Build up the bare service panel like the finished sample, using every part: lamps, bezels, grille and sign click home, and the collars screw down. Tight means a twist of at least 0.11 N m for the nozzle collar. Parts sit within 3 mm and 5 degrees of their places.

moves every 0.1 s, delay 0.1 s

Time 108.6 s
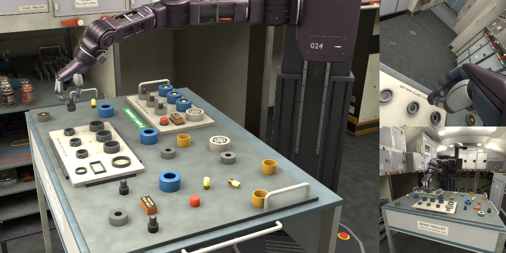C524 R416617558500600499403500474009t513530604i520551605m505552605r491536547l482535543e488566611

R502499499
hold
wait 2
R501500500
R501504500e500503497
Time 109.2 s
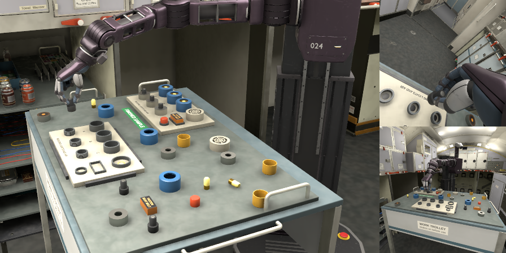C524 R416617558500600499403500474009t513530604i520551605m505552605r491536547l482535543e488566611

R502511500e500510498
R502519500t500510497i499494498m500494497r500501500e500517498
R501524500e500521498
R501524500e500523498
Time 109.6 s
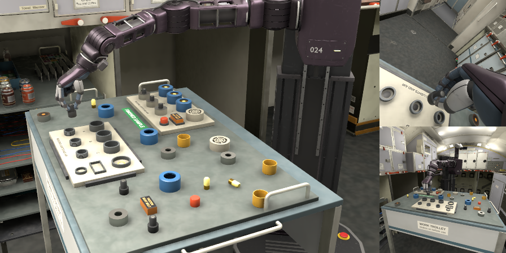C524 R416623558500600499403500474009t513530604i520551605m505552605r491536547l482535543e489569610

R502523500e500524499
R502522501e500524499
R502522501e500523499
R501520501e500522498
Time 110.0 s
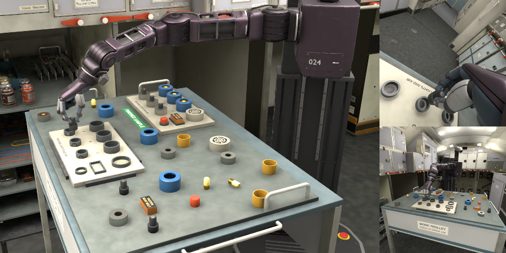C524 R416633558500600499403500474009t512529604i520550605m506551605r491536547l482535543e489578610

R501515500e500520499
R502508500e500515500
hold
hold
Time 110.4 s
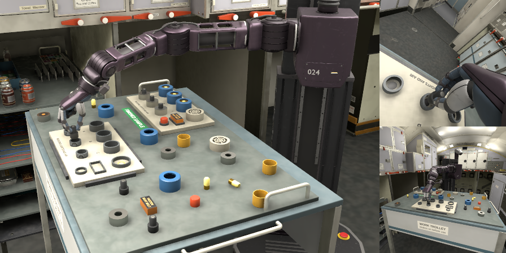C524 R416638558500600499403500474009t512529604i520550605m506551605r491536547l482535543e489586610

hold
hold
hold
R502503500500500501500t501512496
R503506501
